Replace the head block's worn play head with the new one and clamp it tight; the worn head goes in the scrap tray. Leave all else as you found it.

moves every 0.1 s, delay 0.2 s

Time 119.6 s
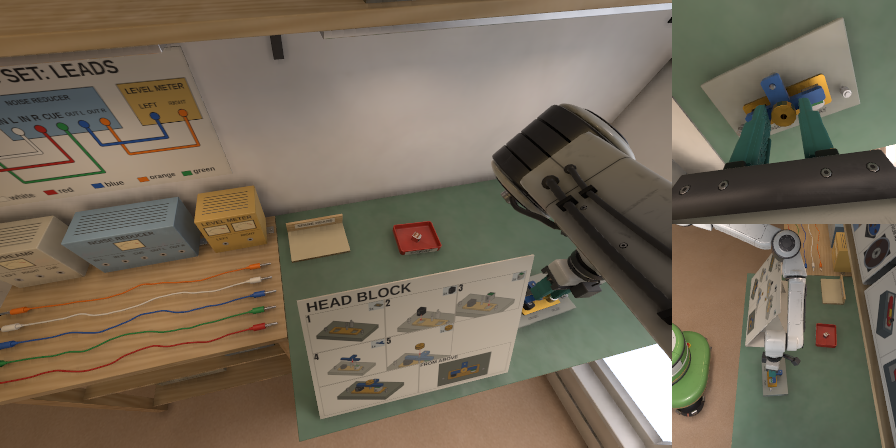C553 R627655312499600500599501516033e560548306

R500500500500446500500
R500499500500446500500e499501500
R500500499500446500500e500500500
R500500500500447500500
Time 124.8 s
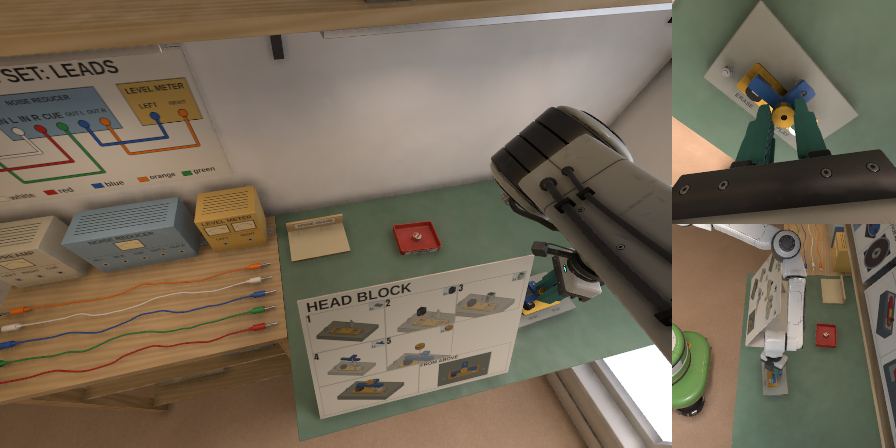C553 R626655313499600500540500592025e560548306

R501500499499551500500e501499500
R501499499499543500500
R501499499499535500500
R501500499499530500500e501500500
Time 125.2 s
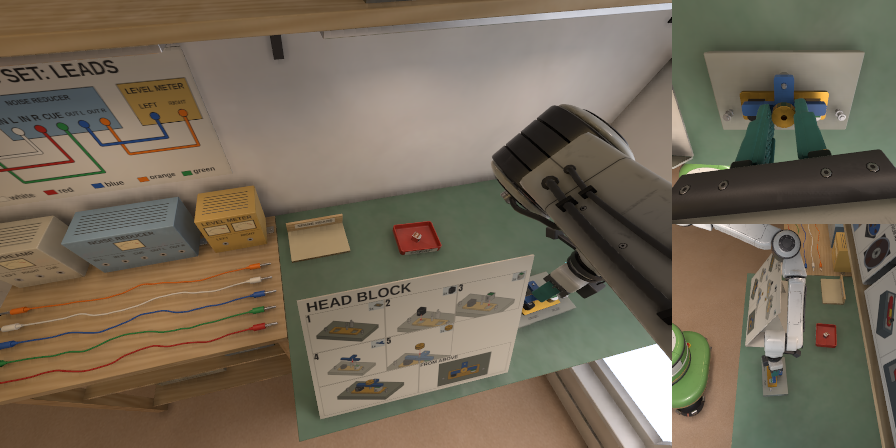C553 R627655313500600501593500537025e561547306

R501500499499527500500
R501500499500524500500
R500499499500520500500
R500499499500513500500
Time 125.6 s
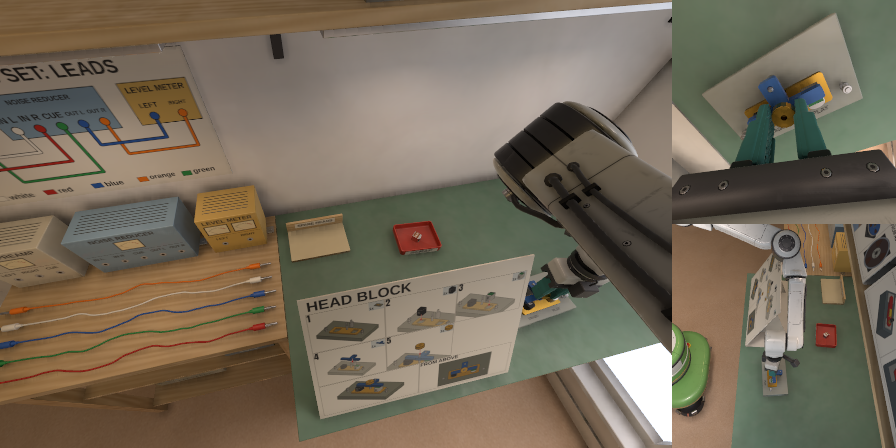C553 R627655313500600500600500492025e561547306

R500499499500508500500
R501499499500507500500
R501499499500506500500
R501499499499506500500
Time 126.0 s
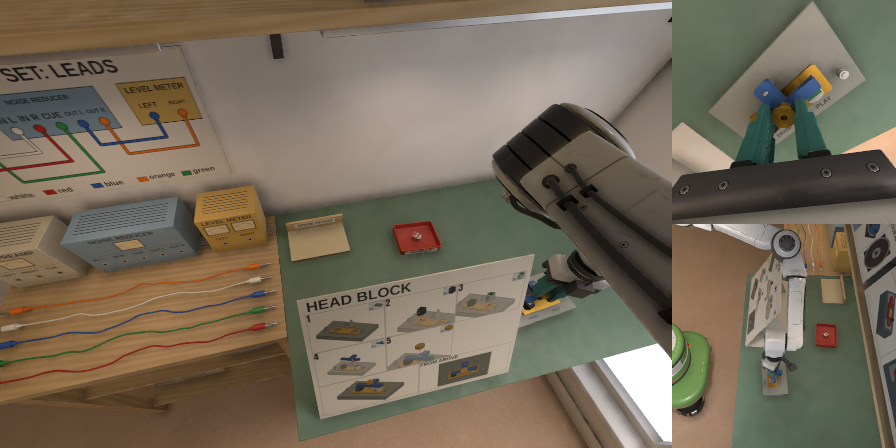C553 R626655313500600500596500471025e560547306

R501499499499506500500e502498500
R500499500500506500500
R501499500500506500500
R501499500500506500500
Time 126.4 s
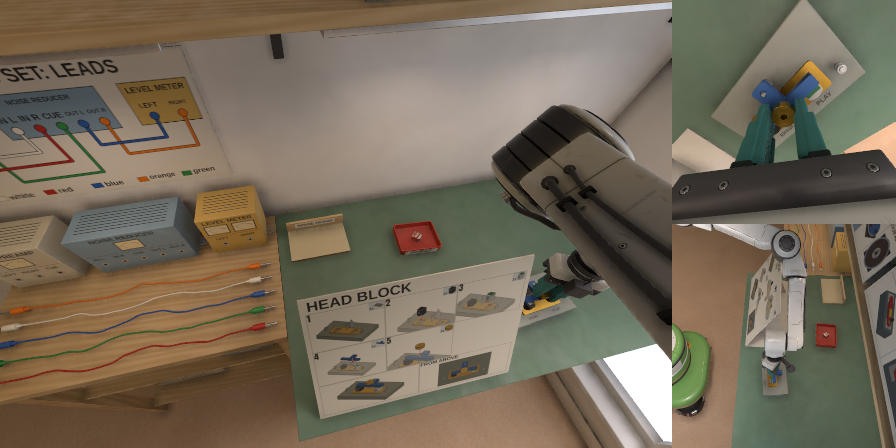C553 R627655312499600500593500463025e561548306

R501499500500506500500
R501499500500506499500
R501500500500508499500
R501499500500512500500
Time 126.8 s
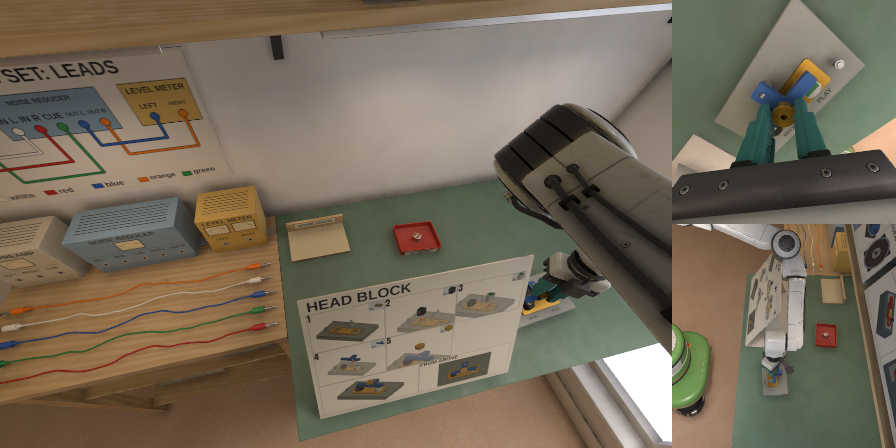C553 R626655313499600500590501457025e561548306

R501499499500514500500
R501500499500511500500
R501500499500508500500
R500500500500500500500
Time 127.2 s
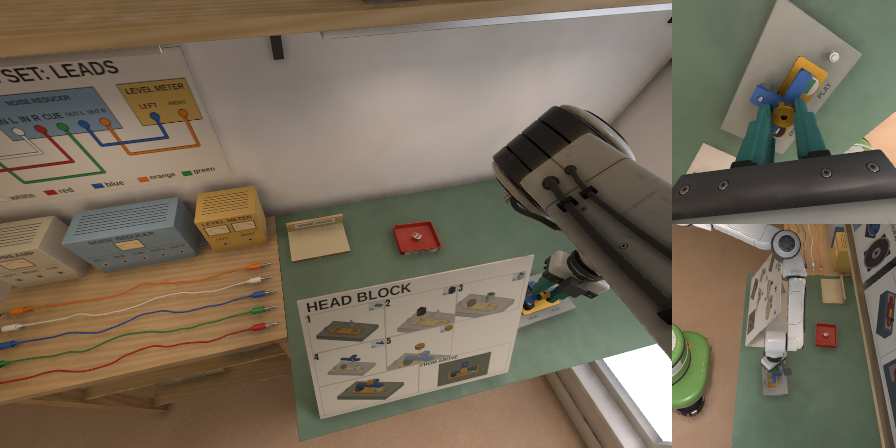C553 R626655313499600500583501444024e561548306

R500500500500497500500
hold
hold
hold
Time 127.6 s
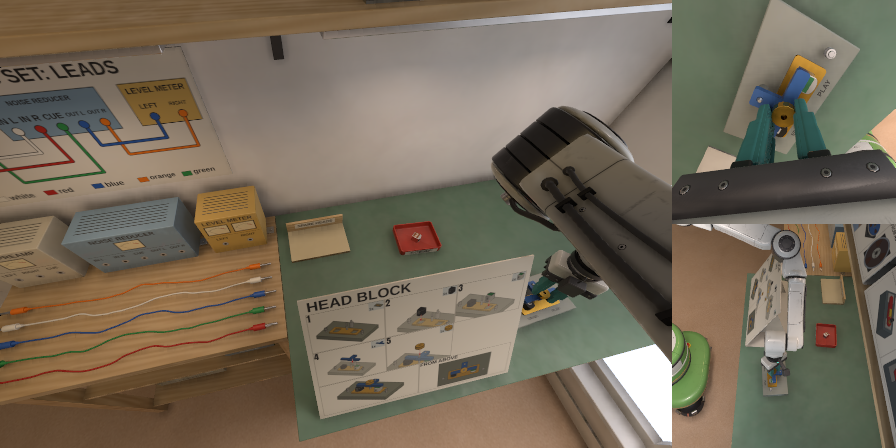C553 R626655313499600500580501440024e561548306

R500500500500499500516
hold
hold
hold
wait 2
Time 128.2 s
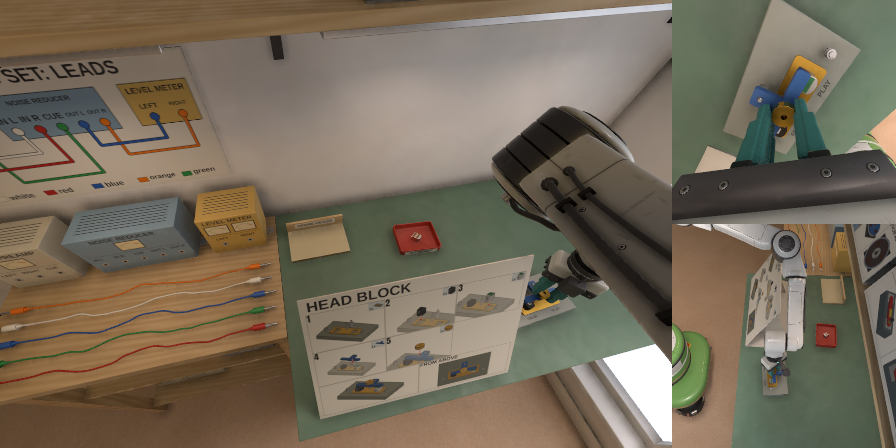C553 R626655313499600500581501441024e561548306

R500499500
R500491500
R500480499
R500470500503500498500e491475505
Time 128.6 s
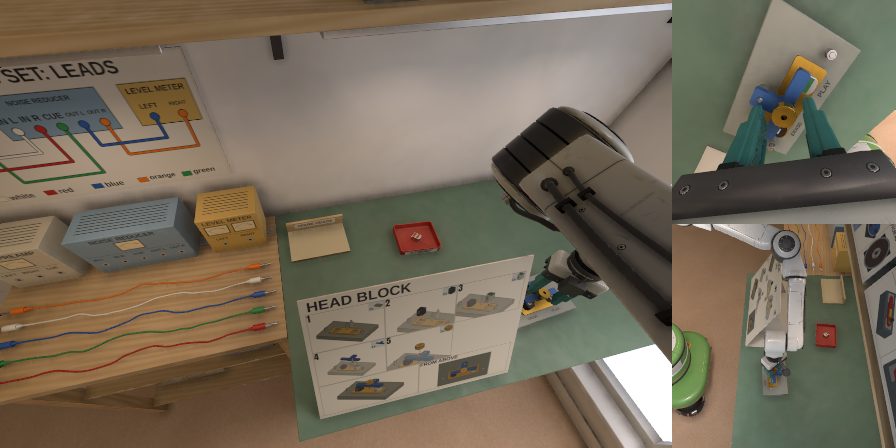C553 R626655313499600500581501441040e561548306

R500464500507500495500e489465506
R500465501510500492500
R501472501512500491500
R501479500512500491500
